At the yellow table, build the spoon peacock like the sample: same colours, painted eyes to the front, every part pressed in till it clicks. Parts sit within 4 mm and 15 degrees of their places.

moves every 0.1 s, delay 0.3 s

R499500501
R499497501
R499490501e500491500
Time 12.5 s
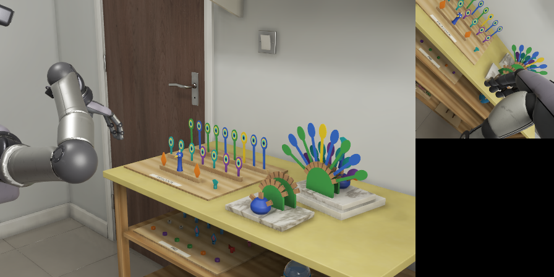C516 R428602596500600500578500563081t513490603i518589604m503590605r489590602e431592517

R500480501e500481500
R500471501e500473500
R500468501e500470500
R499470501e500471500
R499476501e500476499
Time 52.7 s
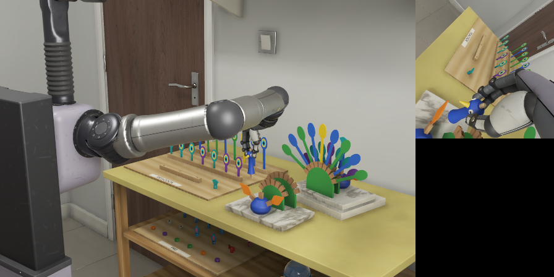C516 R532624627500600501453499588016t513524605i521552606m506552605r491536547e507578546

hold
hold
hold
hold
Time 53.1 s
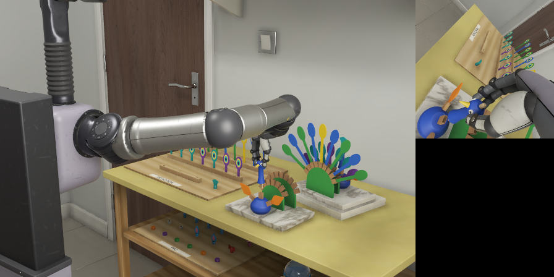C516 R537627620500600501452499588016t513523605i521552606m505552605r491536547e506581542

hold
hold
R499499501m500495498
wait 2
R500501502499501503500
R500503504498501505500
R500505504498501505500
R500507503
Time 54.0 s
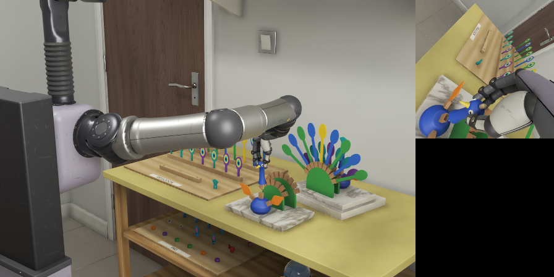C516 R538628620500600500452500588016t513523605i520552606m505552605r491536547e506582542

R499508501
R499509500
R499511499
R499512500
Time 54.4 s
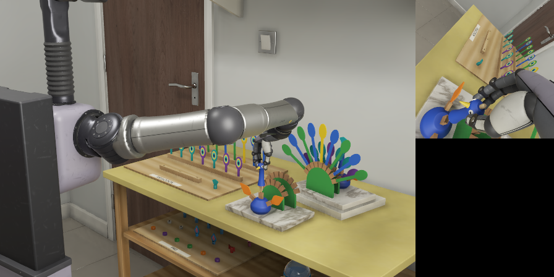C516 R538629621495600499453499588016t513523605i520552606m505552605r491536547e507580545

R499509500
hold
Ri498487495m500496499
hold
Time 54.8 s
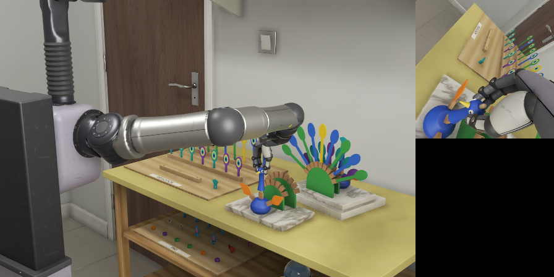C516 R538633620495600499453499588016t513523605i520552606m505552605r491536547e507581545

hold
Rt501509498i498493498m500497499
Rt501500500i499500500m500499500
Rt500498500i500502500m500501500
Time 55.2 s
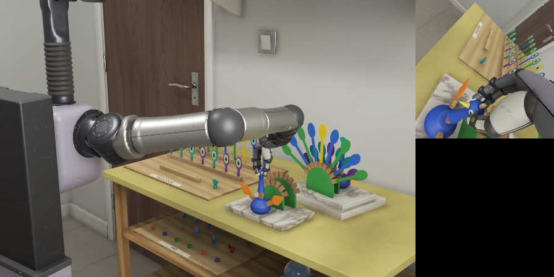C516 R538634620495600499453499588016t512523605i521552606m505552605r491536547e507581545

Rt500498500i500503500m500503500
Rt500497500i500504500m500504500
Rt500496500i500507500m500506500r500499502
Rt500498500i500505500r500499504
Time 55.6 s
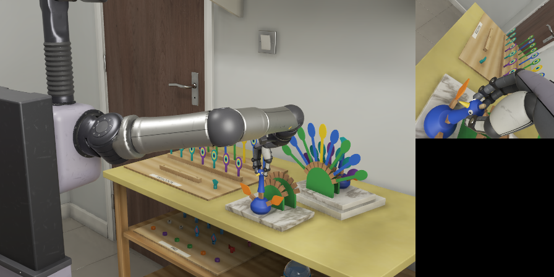C516 R538634620495600499453499588020t512521605i521554606m505553605r491536547e507582545

Rr500499504
Rt500501500r500499505
Ri499499500r500499504
R499497500r500499504
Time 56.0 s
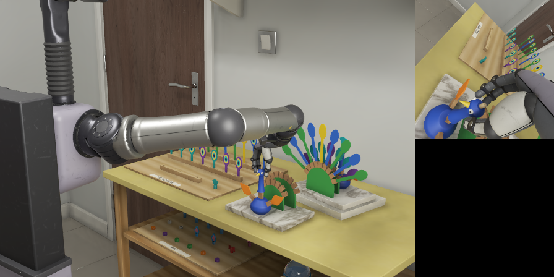C516 R538634620495600499453499588029t512518605i521560606m505559605r492535550e507582545

R498493499
R498489498
R498486499
R499487499
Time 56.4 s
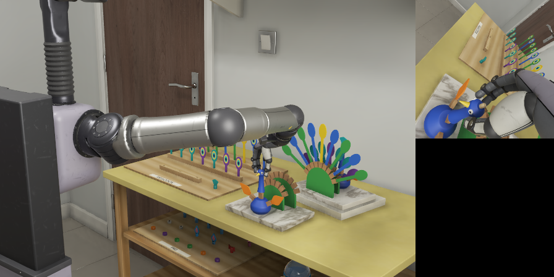C516 R538634620495600499453499588028t512519605i520560606m505559605r492534555e507582545

R499491500
hold
hold
Rt500506500i500493500m500495500
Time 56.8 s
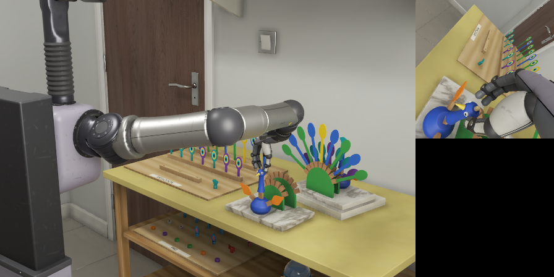C516 R538630620495600499453499588028t512519605i520559606m505559605r492534555e507581544

hold
Rt500506500i500492499m500495500
Rt500506500i500493499m500495500
Rt500505500m500495500
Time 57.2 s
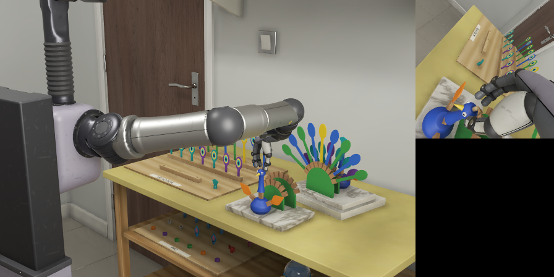C516 R538629620495600499453499588023t512521605i520556606m505557605r492534555e507581544

Rt500505500m500495500
Rt500506498i500498499m500497499
Rt501516494i499492497m500493496r500500498
R499501501t500505499i500498500m500498499r500500499
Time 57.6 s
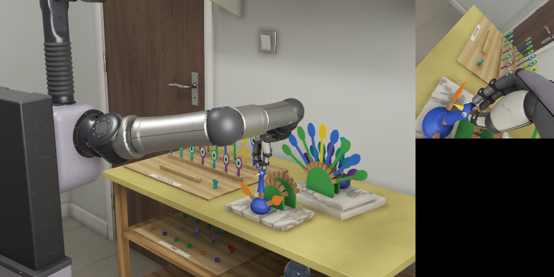C516 R538629620495600499453499588009t513528605i520548605m505551605r492534555e507581544

R499503501t501509497i499496499m500495498r500500498
R499506501t501503499i499500500m500498500r500500498
R499510500t500501500m500499500
R499513500i500501500r500501498
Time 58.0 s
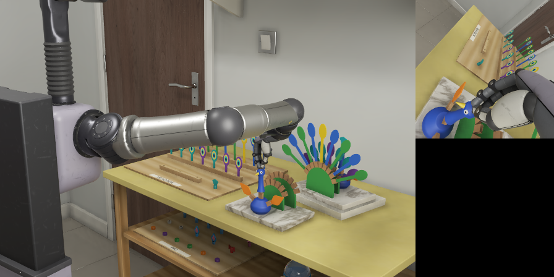C516 R538629620495600499453499588000t513537603i520544604m505546604r492534554e507581544

R499516500
R500517500t500503499i501502501r500501498
R500516501r500500498
R500512501t500503499r500500498
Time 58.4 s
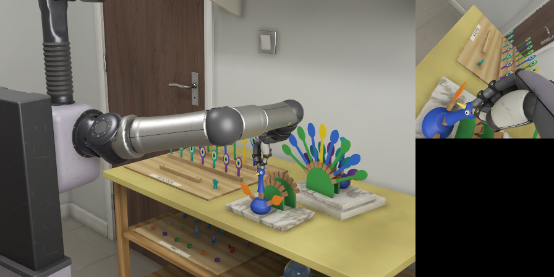C516 R537630620495600499453498588000t513536603i518541602m505543602r492534552e507581544

R500504501498500501500r500501498
R500497501t500502499i501505502m501504502r500501499
R500490501t500498500i501508503m501506503r500500502
R499484501t500493501i501510503m501509503r500499505
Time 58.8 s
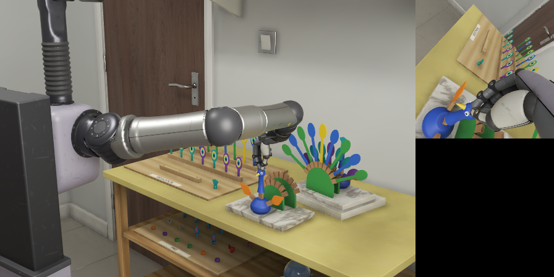C516 R537631620496600500453498589000t513535604i519540602m505542602r492535550e507581544

R498479501t499492501i501509502m500508502
R498481500i500506501m500505501r500499504
Ri500503500
Rt500498500i500501500
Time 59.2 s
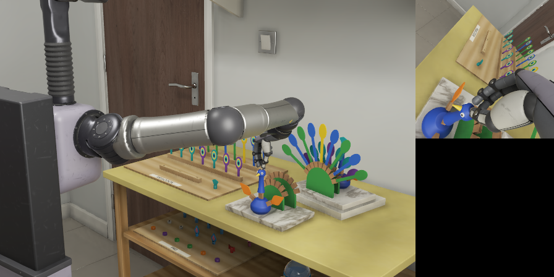C516 R538628620495600498453499588006t513531604i520549605m506549605r492535552e507580544

Rr500500501
hold
hold
R496496505500503499500
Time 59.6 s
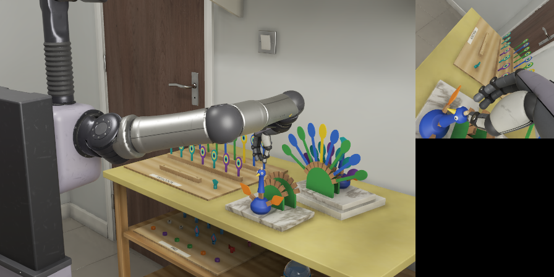C516 R537624620495600498453499588014t512526604i520553605m505552605r492534555e507579544

R493493511500506498500
R488491518499511497500
R484490524499516496500e498498496
R479491530499520495500
R477494535499523494500
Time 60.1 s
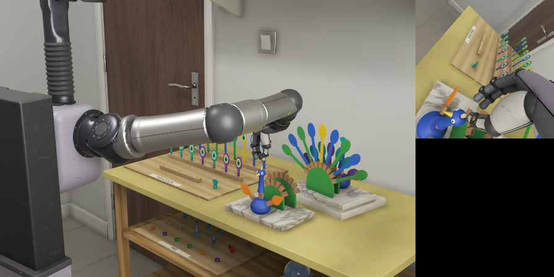C516 R537623621496600498457500590014t512526604i520553605m505552605r492534556e506579544

R474498539500524493500
R473504542499524493500
R472509544499525493500
R472513545499525494500
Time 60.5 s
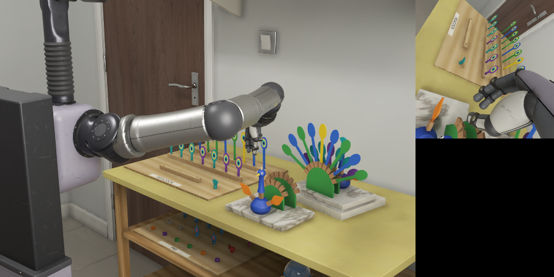C516 R531621631501600497477503597014t512526604i520553605m505552605r492534556e506577544

R472518544500525494500e493462543
R473521543500525494500e489461552
R474525541500525494500e484462561
R475527540500525494500e480466568
